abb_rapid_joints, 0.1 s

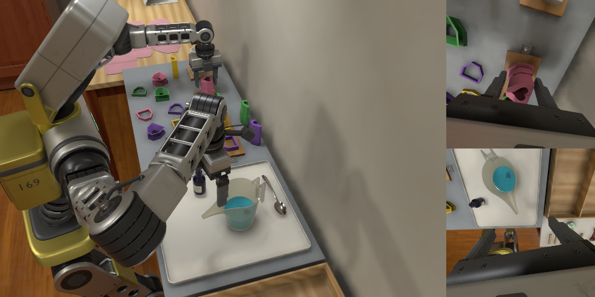R joints -4 123 28 126 -51 87 -135, 295 -276 1122, 0 0 -100, 0 -100 0, 110. L joints 85 40 -84 60 85 -90 -82, 569 325 936, 1 1 -100, 98 -20 1, 57. Torso joints 412. Base. Camera 45 -815 1806, 33 63 -70, 89 -46 1
T_ROB_R: MoveAbsJ [-3.5,123.0,27.5,126.4,-50.6,86.8,-135.5], vmax, fine, tool0;
T_ROB_R: g_MoveTo 110.0;
T_ROB_L: MoveAbsJ [84.8,40.3,-84.1,59.7,84.8,-89.8,-82.2], vmax, fine, tool0;
T_ROB_L: g_MoveTo 57.4;
Set_torso [411.7];
Set_base [0.0,0.0,0.0];

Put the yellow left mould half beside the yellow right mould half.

T_ROB_R: MoveAbsJ [-3.5,122.9,27.5,126.5,-50.6,86.8,-135.4], vmax, fine, tool0;
T_ROB_L: MoveAbsJ [85.4,40.4,-83.9,59.8,84.9,-90.7,-82.1], vmax, fine, tool0;
Set_base [-0.1,0.0,0.0];
